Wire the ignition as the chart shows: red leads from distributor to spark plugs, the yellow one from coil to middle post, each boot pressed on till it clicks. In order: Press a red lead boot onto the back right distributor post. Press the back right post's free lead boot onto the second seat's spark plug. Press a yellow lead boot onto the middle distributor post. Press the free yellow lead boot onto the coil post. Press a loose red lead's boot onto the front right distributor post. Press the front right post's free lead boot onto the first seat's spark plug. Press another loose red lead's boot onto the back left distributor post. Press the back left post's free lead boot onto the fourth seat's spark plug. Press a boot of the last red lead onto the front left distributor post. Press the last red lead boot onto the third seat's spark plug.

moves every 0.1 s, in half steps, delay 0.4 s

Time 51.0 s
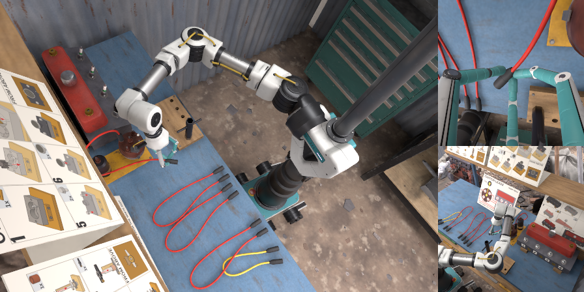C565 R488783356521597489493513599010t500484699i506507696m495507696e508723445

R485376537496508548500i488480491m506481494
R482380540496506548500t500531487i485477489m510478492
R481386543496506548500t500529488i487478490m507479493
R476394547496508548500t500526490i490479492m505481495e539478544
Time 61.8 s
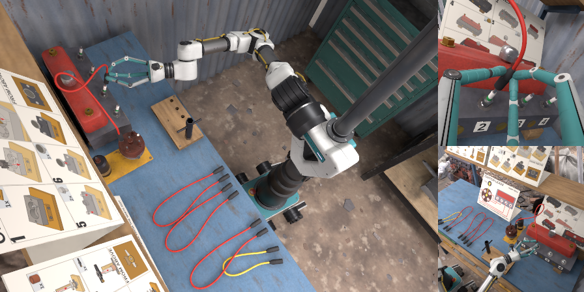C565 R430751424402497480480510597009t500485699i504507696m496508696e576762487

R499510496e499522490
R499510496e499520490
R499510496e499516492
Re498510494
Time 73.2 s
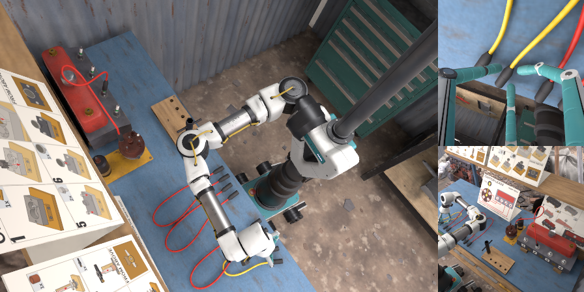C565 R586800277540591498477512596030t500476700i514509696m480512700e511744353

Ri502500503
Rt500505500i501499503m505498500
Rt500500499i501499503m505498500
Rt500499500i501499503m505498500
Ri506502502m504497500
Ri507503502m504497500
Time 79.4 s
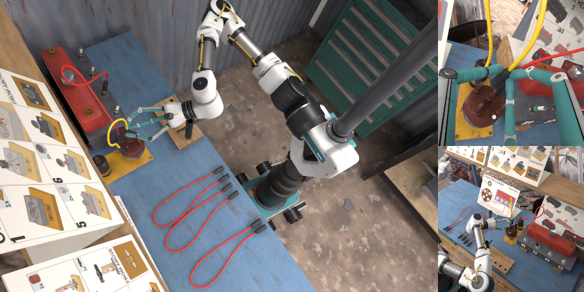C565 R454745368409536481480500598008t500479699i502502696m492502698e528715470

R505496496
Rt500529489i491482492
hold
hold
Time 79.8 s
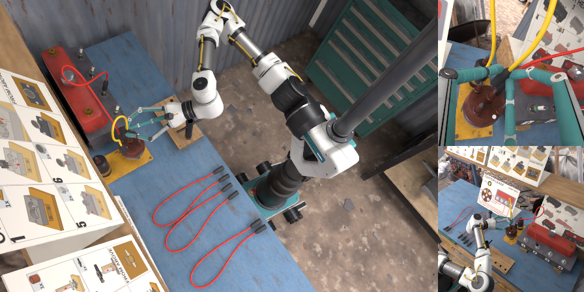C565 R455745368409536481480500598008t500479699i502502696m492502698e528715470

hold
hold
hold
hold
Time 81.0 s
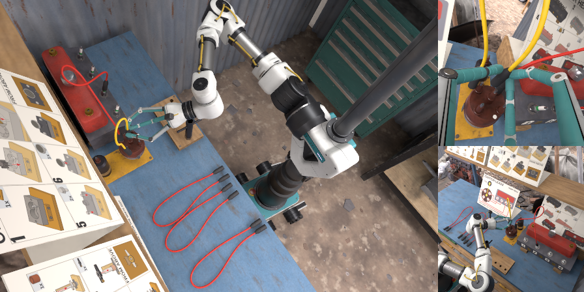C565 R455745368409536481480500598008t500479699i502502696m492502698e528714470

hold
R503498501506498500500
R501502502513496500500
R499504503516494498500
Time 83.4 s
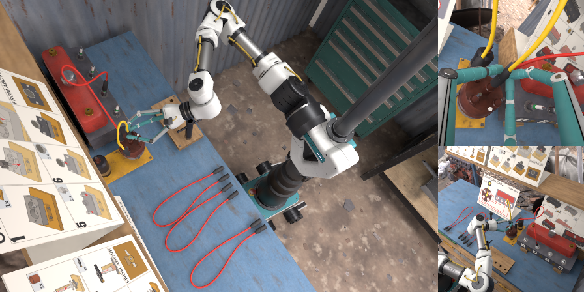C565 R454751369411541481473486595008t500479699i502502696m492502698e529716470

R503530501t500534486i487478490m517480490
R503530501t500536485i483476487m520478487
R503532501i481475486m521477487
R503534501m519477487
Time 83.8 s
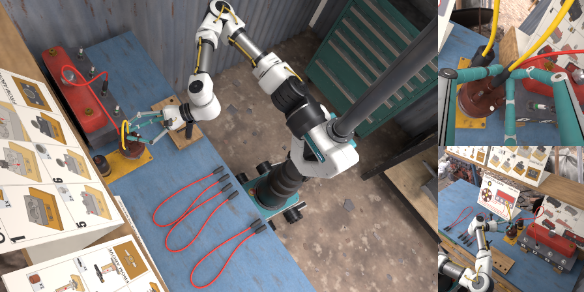C565 R454753369411540481473486595008t500479699i503502696m493503698e528716470

R501528502
Rt500534487i470482482m533481480
hold
hold
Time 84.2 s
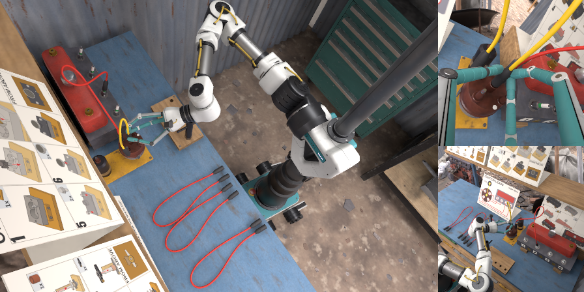C565 R454756369410540481474486595007t500480698i504502696m495503698e528717470

hold
hold
hold
hold
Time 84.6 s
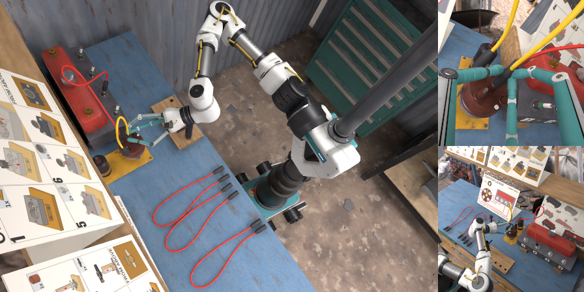C565 R454757368410539480473487595007t500481698i504504696m497505697e528718470

hold
R501522504505502496500
hold
R503514503
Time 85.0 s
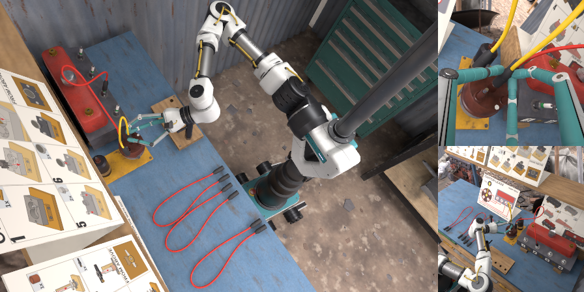C565 R454757368410539480473487596007t500481698i504504696m497505697e529718471

R503504503
R503498503e504492501
R503494501
R503492501
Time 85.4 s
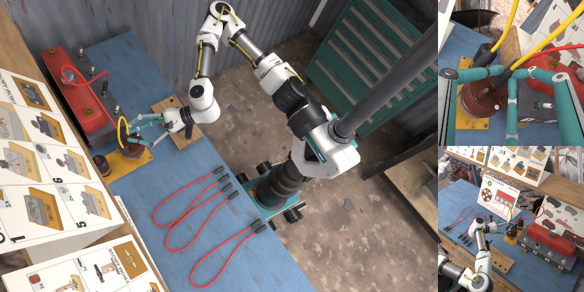C565 R454757368410539481474486596007t500481698i504504696m497505697e528718470

R503490501
hold
Ri472481483m533480479
hold
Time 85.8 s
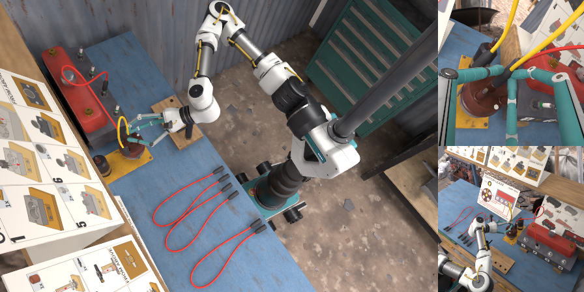C565 R454756368410540481474486596007t500481698i503504696m496504697e528717470

hold
Rt500519494i484489492m520488490
R503494503t500502500i498499500m502499500
Rt500499500i501500500m499500500
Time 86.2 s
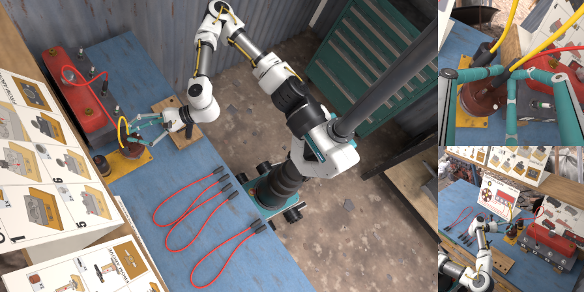C565 R454756368411541482474486595007t500481698i502504696m495504698e528716470

R504494505t500499500i501501500m499501500
R508492504499504498500t500500499i502501499m499501499
R515490501497510497500t500500499i502502500
R527484499495522493500t500500499m499501500
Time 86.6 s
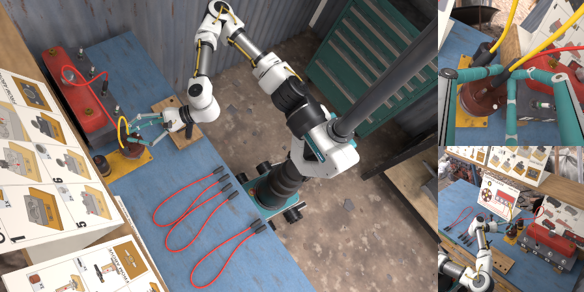C565 R454756369411541482474485595010t500479699i503504696m493505698e528716470

R537482496494532489500m499501500
R540480492493538487500i503501501m498501501e444450424
R536480487492542488500t500500501i509504502m492504501e440448415
R528482484492544490500t500501501i510504502m491504501e441448404
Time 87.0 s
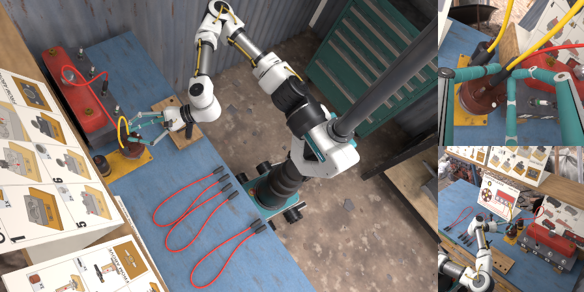C565 R455755369410542484477487596015t500476699i505505696m492506698e528716470

R520484478493546492500t500502501i508503502
R513490472495546491500t500503500i505502501
R508494468494544494500t500502500i503501501m498501500e455460389
R502496463494544494500e463456390
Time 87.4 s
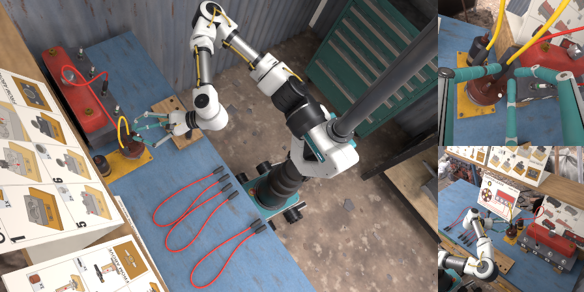C565 R461752370412547501497492600023t500476699i511508697m487509699e519708458

R497496461494544496500e472454389
R496496459495546498500e479452385
R493498456496546499500e483462385
R493498456496546499500e490464387
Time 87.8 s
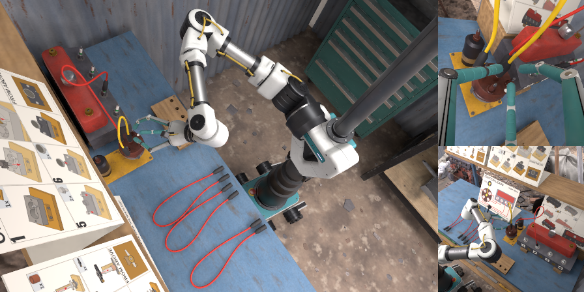C565 R463752367417552521522495597030t500479699i518511699m482511699e509700440

R491498456496544501500e495470389
R490498455498544501500e501470389
R491500450499544503500e506474384
R489500445499544503500e510480378
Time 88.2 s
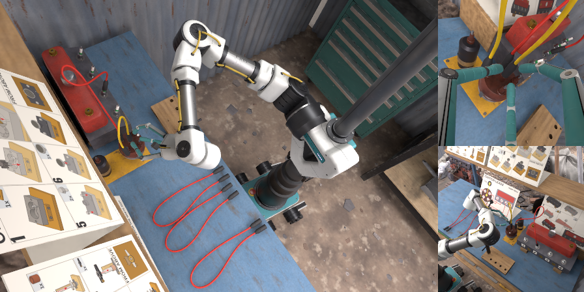C565 R462752362425554538543498590030t500479699i518511699m481511699e505692420

R488500443499542504500e513488381
R488500449499536504500e515494397
R492500458499528504500e515498421
R495498474
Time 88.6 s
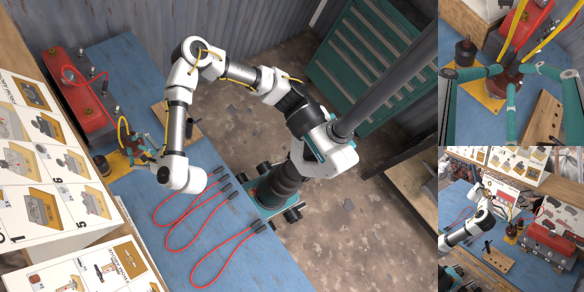C565 R461752355439555557568499574030t500479699i518511699m481511699e505687401

hold
hold
hold
hold
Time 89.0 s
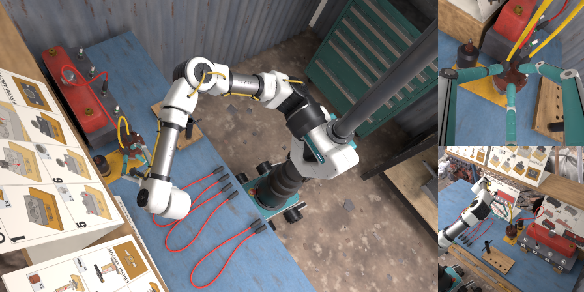C565 R459752347451553569581500558030t500479699i518511699m481511699e508685383

R496504506502500495500t500498500i502501500m499501500e501500496
R488510513503502490500e504494494
R480516522505502483500
R477520525505502483500
R477522531505500485500
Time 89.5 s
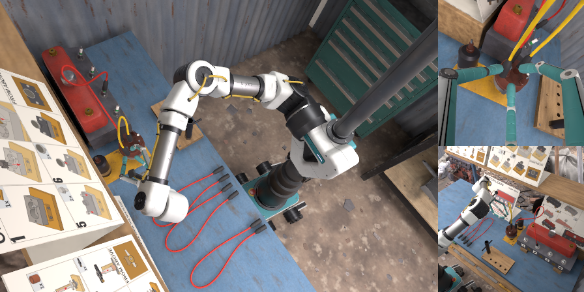C565 R459752347451553569582501557030t500479699i518511699m481511699e508685380

R479524531503500490500
R486520526
R490514520501500497500
hold
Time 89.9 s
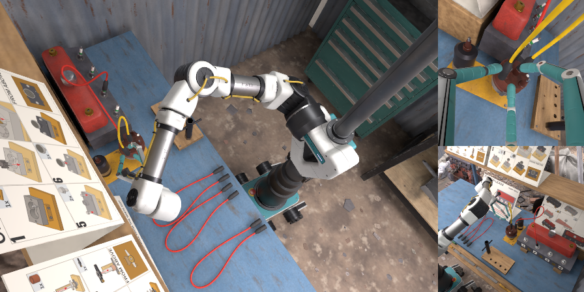C565 R456755349456555571582493556034t500477699i520512699m480512699e508684380

hold
hold
hold
Rt500504500i496498500m503498500
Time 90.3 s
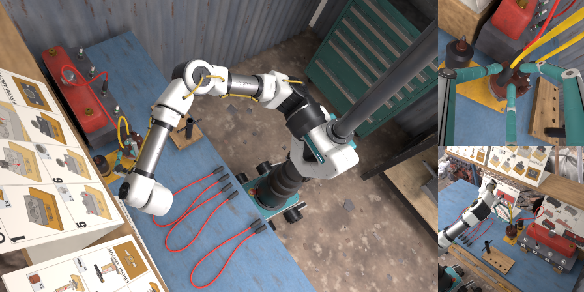C565 R453759354459556572582489556034t500477699i520512699m480512699e507687383

hold
Rt500504500i496498500m503498500
Rt500504500i496498500m503498500
Rt500504500i496498500m503498500
Rt500504500i496497500m503498500
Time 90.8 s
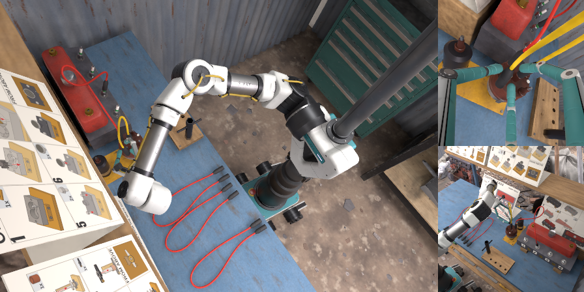C565 R453759355459556572582488556029t500479699i518511699m482511699e507687383

Rt500499500i496497500m503498500
Rt500501500i499499500m500499500
Rt500514495i486492494m514491494
Rt500527490i472484486m528483487
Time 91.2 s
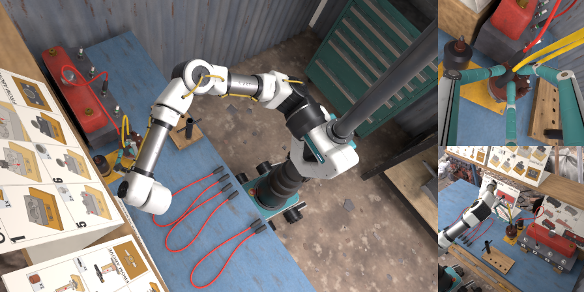C565 R453759355459556572582488556020t500483699i513508699m485509699e507687383

Rt500533485i464477479m537478480
Ri468477481m534477481
R502490495498496501500i470476481m532477481
R502476487496490501500t500530487i471475481m531476482
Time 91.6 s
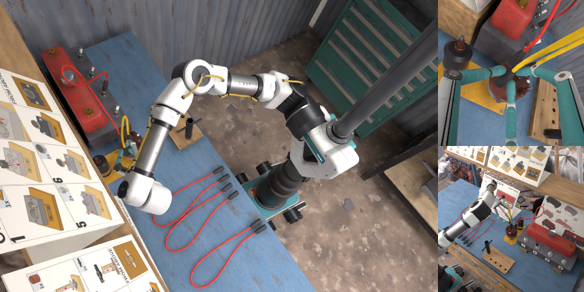C565 R453759355459556572582488556014t500485699i509507698m488508698e507687383

R496460476494480502500m530475482
R480450467491468503500
R459452468489462504500i472474482m529475482
R438460475489458504500
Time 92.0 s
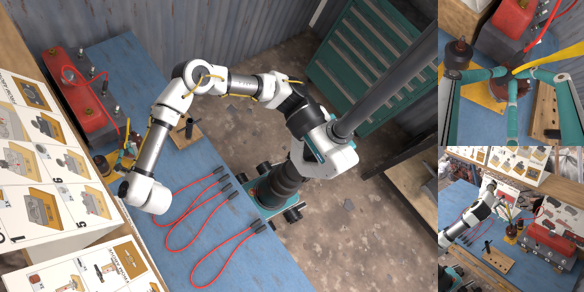C565 R453759355458556572582489556011t500486698i506508698m492508697e507687383

R424474489489460504500
R413488501491462503500t500531487m529474482
R420496509491468505500
R438498511493476505500t500532487i467478480m534478481
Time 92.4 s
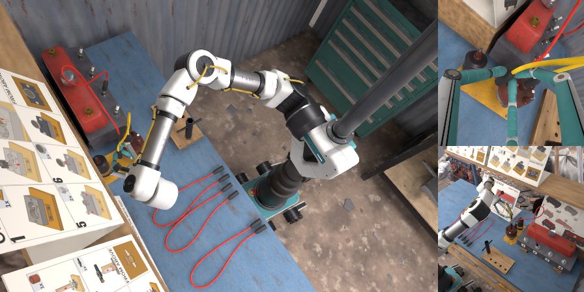C565 R447752349446559560571493571011t500485698i506507698m491508697e508682387

R463498509497484503500
hold
hold
hold
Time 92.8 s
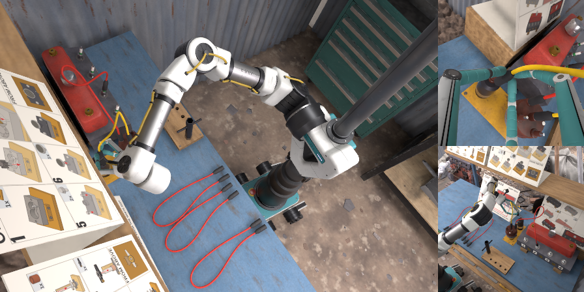C565 R433751348434561544555499584010t500485698i506507697m491507698e508681396

hold
R501500497506496498500
R499504498511490496500
R499508496517486494500
R499508496519486493500
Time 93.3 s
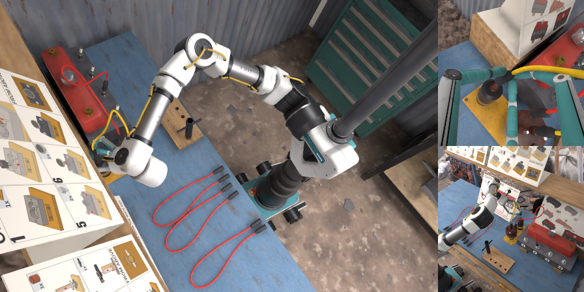C565 R429751349431560540551500586010t500486698i505508697m492508698e508681400

R501506496520486495500
R501506496518486496500
R501508497513490495500
R502508499
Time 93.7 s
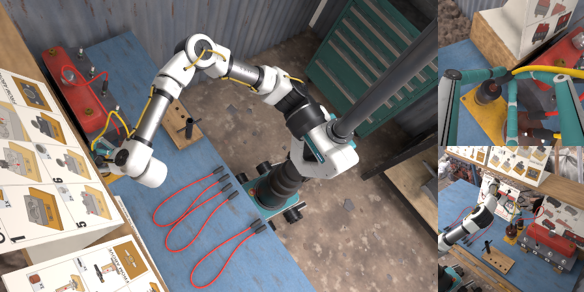C565 R428751348431559541547494588010t500486698i505508697m492508697e508682399

R502510499
R504510499
R504512499
R504512499
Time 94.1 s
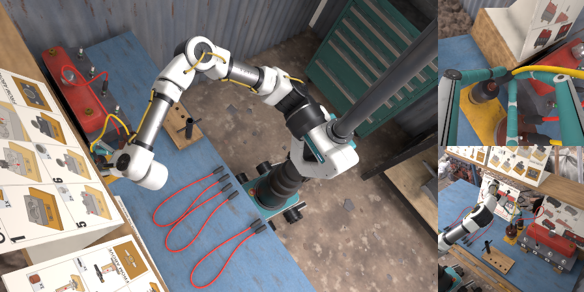C565 R428753348429557541540485590010t500486698i505508697m492508697e507682398

hold
hold
hold
hold
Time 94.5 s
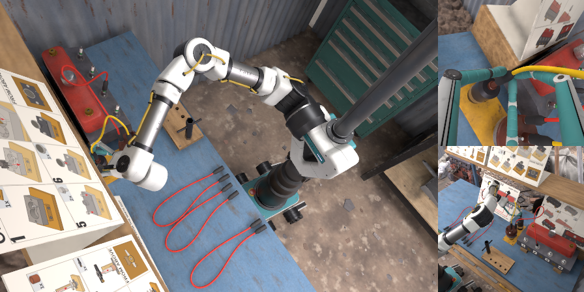C565 R428755348429557541539483590010t500486698i505508697m492508697e507683397

R502504499
R502510499
R503514501e488524502
R504516501e487526507
R504520501e489524506
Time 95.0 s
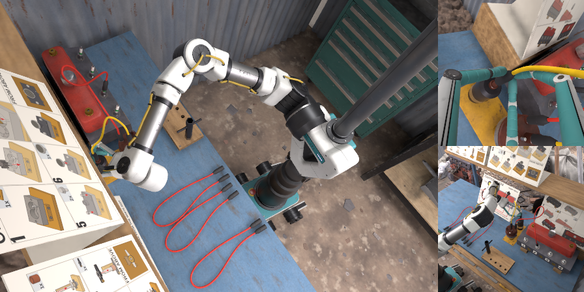C565 R428756348429557541539483590010t500486698i505508697m492508697e507683397

R504524501e491522503
R503530501
R503528501
R504532501
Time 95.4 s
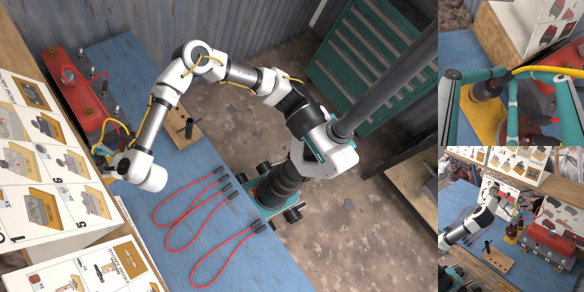C565 R428759348429557542539483590010t500486698i506508697m493509697e506685397

R503534501
R501530502
hold
hold
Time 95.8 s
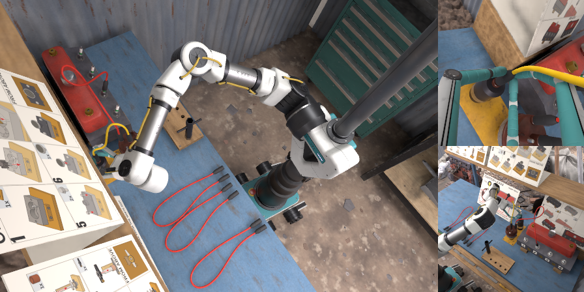C565 R428761348429557541539483590010t500486698i506508698m494509697e505688398

R503514501
R502504499
R502498499
R502494499
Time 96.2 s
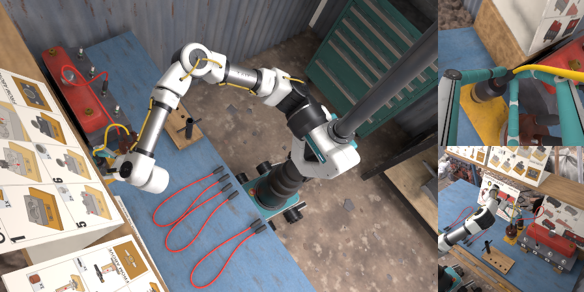C565 R428763348428556541540484590010t500486698i507508698m495509697e504689397

R502492499
R504492499
R504492499
Ri470476481m533477480
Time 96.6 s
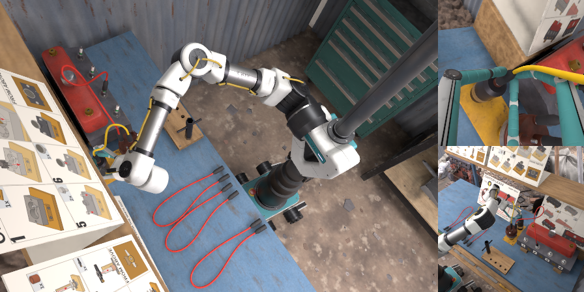C565 R428762348429557541539483590010t500486698i506509698m494509697e504689397

hold
hold
Rt500516494i484487492m518488491
R504494501t500501500i499500500m500500501
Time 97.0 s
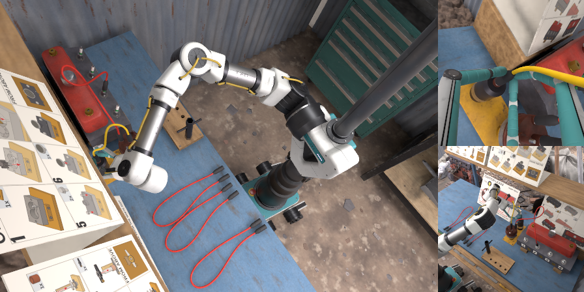C565 R428762348430558541539483590010t500486698i504509697m493509697e505688398

Rt500499500i501500500m499500500
R507494502t500499500i501501500m499500500
R518490498501498497500t500499499i502501499m500500499
R535486492502498493500t500498500i502501500m499501500
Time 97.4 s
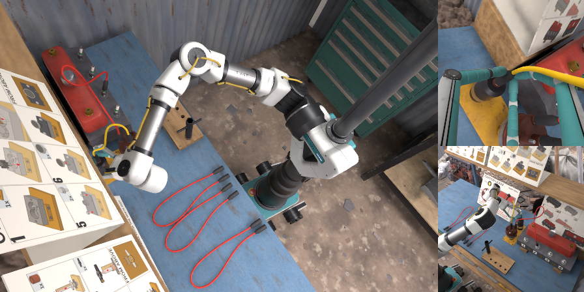C565 R428762348430558541539483590011t500486698i505509698m493509698e505688398

R567478485505496483500t500495501i509502501m494502501
R595472481505492473500t500495501i510501501m492501501
R611476484506488464500t500498501i508501501m493500501
R616486493506488458500i504500501
